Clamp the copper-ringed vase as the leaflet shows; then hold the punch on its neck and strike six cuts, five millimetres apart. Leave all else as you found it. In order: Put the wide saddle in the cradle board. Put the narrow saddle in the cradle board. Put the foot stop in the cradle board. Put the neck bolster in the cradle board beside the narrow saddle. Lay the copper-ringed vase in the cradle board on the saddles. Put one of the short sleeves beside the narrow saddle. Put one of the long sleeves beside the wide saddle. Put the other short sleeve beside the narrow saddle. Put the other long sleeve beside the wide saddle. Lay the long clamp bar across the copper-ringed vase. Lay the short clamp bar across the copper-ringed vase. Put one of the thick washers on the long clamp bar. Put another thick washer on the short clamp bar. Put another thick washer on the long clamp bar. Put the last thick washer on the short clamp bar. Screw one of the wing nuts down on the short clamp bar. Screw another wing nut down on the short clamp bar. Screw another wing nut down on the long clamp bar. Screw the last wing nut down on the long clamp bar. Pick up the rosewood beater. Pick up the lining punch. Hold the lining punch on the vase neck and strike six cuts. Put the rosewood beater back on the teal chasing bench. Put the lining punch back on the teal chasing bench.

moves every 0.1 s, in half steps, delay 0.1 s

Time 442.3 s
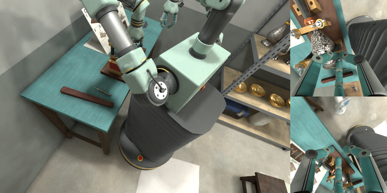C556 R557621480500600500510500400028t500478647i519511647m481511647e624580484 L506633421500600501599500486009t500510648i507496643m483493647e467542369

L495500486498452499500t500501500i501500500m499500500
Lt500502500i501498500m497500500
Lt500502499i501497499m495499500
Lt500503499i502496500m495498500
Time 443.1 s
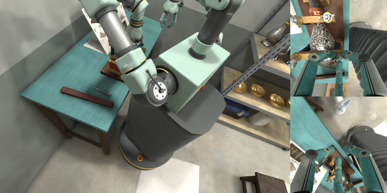C556 R557621479500600500510500400028t500478647i519511647m481511647e624580484 L505633420500600500599500510028t500522647i517490645m478489647e467541369

Lt500500499
Lt500497500
Lt500496501
Lm501500500
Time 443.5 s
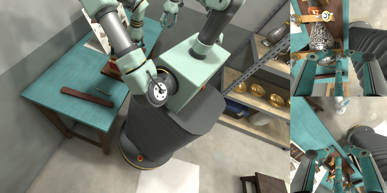C556 R557621479500600500510500400028t500478647i519511647m481511647e624580484 L505633419500600500600500510031t500525646i519489646m480489647e467541369

hold
L499494496t500498500
L499476496500498500500
L496458493500492500500t500502499i504498500m496498499e509476484
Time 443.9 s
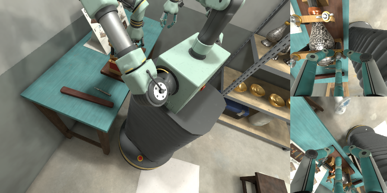C556 R557621479500600500510500400028t500478647i519511647m481511647e624580484 L506633419500600500600500510029t500523647i519489646m481489647e467541369

L486460482502468501500t500512499i511494501m489494500
L472476465502442501500t500520498i517490501m483490500
L461500452500420500500t500518499i514492500
L457512447500410500500t500508500
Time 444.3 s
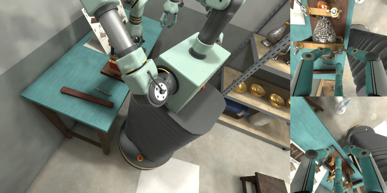C556 R557621479500600500510500400028t500478647i519511647m481511647e624580484 L503628416500600500595500530058t500539646i531482647m469482647e468537365

L455518444500404500500
L455522444500402500500t500497501
L449528443498400501500t500490500e485494463
L448532440496402501500t500484499e491492466
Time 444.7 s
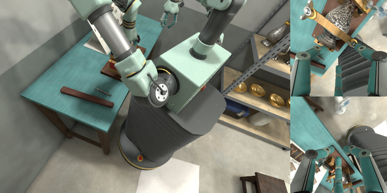C556 R557621479500600500509500400028t500478647i519511647m481511647e624580484 L496630409501600502566498575077t500555647i536479646m464479647e463536356

L445532435493400502500t500478499
L435536435493396504500t500468499e478506467
L415542438491388504500t500460499e460526464
L434532445494394500500t500486499e449540459
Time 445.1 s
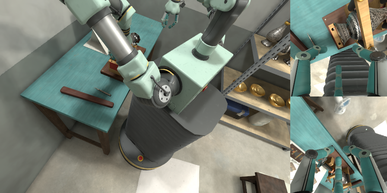C556 R558621479499600500510500400028t500478647i519511647m481511647e624580484 L489634399501600502517498599067t500540646i536479646m464479647e460534348

L455522446496398501500t500505501e445548452
L467516445498400501500t500510502e442558447
L468516443499402502500e442560439
R505496497500500500500 L461518444499400502500t500504500e445562435
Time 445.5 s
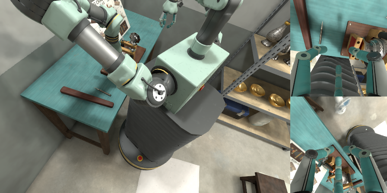C556 R556621479500600500510500400028t500478647i519511647m481511647e624581484 L480639390501600500459500591067t500540647i536479646m464479647e450542339

R497498497 L453522446500402500500e452560433
L451524445500402500500e457562430
L453522446500402500500e465556430
L457520445500402500500e469562425
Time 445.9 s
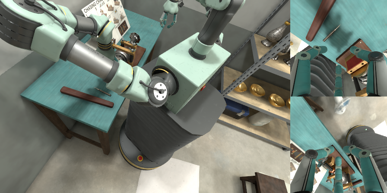C556 R557621479500600500510500400028t500478647i519511647m481511647e624580484 L472643381500600501416500554069t500542647i536479646m464479647e442552327

L459520445500402500500e476558427
L459520445500402500500e481554424
L457520445498402499500e485556425
L457520447498402499500e488560428
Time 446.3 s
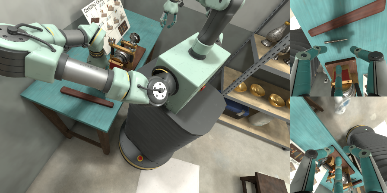C556 R557621479500600500509500400028t500478647i519511647m481511647e624580484 L465646372500600501400500499069t500542647i536479646m464479647e437562313

L457522447498404499500
L457522447499404502500
L460524450499404502500
L465530455499404502500e501556442
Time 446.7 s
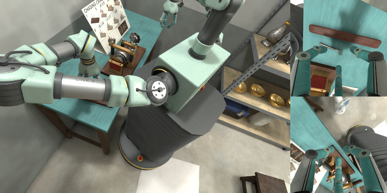C556 R557621479500600500509500400028t500478647i519511647m481511647e624580484 L457650363500600500416500446069t500542647i536479646m464479647e436571300

L475538468500406500500
L487546480500412500500
L494544492500428500500
L499536496500444500500
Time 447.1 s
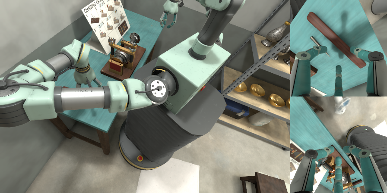C556 R557621479500600500509500400028t500478647i519511647m481511647e624580484 L453657358500600500456500410069t500542647i536479646m464479647e436580292

L501522498500466500500
L502510499
hold
hold
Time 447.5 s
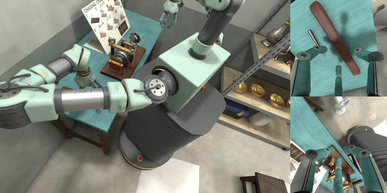C556 R557621479500600500510500400028t500478647i519511647m481511647e624580484 L453661358500600500475500403069t500542647i536479646m464479647e435584292

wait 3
L502496501
hold
hold
L502498499
hold
hold
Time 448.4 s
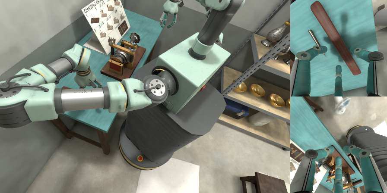C556 R557621479500600500509500400028t500478647i519511647m481511647e624580484 L453661358500600500475500403069t500542647i536479646m464479647e435584293

L505520495501500502500
L508540494e495530503
L508558494e494550507
L505560497e494548509
L502552499
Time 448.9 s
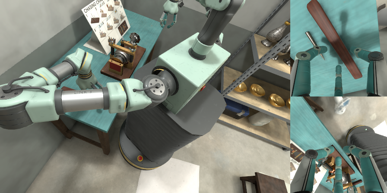C556 R557621479500600500509500400028t500478647i519511647m481511647e624580484 L454666358500600500475500403069t500542647i536479646m464479647e435588293

L501538498
L501520498
L501508498
hold
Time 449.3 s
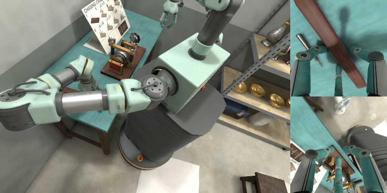C556 R557621479500600500509500400028t500478647i519511647m481511647e624581484 L454674358500600500475500403069t500542647i536479646m464479647e434593294

hold
Lt500496500i496502500m504502500
Lt500488500i490506500m511506500
Lt500488500i490506500
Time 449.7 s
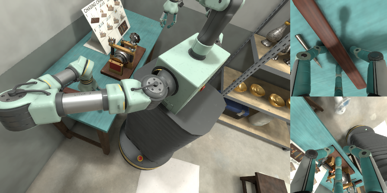C556 R557621479500600500509500400028t500478647i519511647m481511647e624581484 L454675358499600500475500403065t500540647i535480646m465480647e434593294

Lt500488500i490506500m511506500
Lt500494500i490506500m511506500
Lt500495498i496503498m505504498
Lt500486494i487509493m513510492
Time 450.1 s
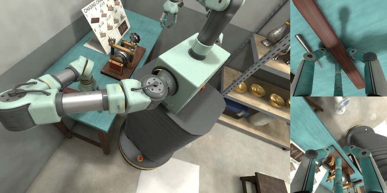C556 R557621479500600500509500400028t500478647i519511647m481511647e624581484 L454674358499600500475500403043t500531648i524485647m477484648e434593294

Lt500476490i478515487m521516486
Lt500474488i477516486m522517486
Lt500472487i483517489m516518489
Lt500472488i493517494m508517494
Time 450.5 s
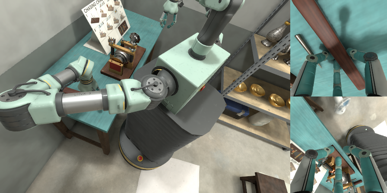C556 R557621479500600500509500400028t500478647i519511647m481511647e624581484 L454675358500600500475500403027t500531647i510487641m490487641e434593294

Lt500473488i496517495m505518494
Li497518494m504519494
hold
L502494499i497519494m503519494
L502478499i498519495m502519495
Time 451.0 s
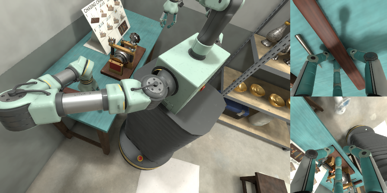C556 R557621479500600500509500400028t500478647i519511647m481511647e624581484 L454675358499600500475500403027t500531647i511488642m490487642e434593294

L502460499
L500436500t500471487i500519495m501520495
L502424501
L502422499i502520496m499520495
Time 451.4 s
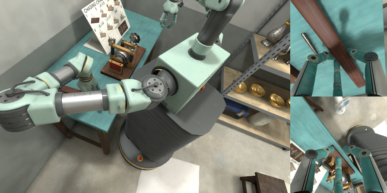C556 R557621479500600500509500400028t500478647i519511647m481511647e624581484 L454668358500600501475500403027t500532647i511489642m489488643e435591293

L502434499
L501458498
hold
hold
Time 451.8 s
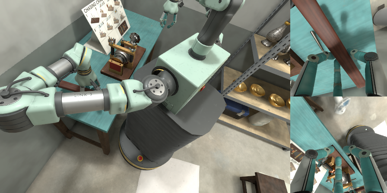C556 R557621479500600500509500400028t500478647i519511647m481511647e624581484 L454658358500600501475501403027t500533647i511489642m489489643e436587291

hold
L502496499e498494506
R502490499 L502490499e498488506
R502478499e498478501 L502476499e498472506
R502462499e498464501 L501460498t500470486i503519496m498520495e499460504
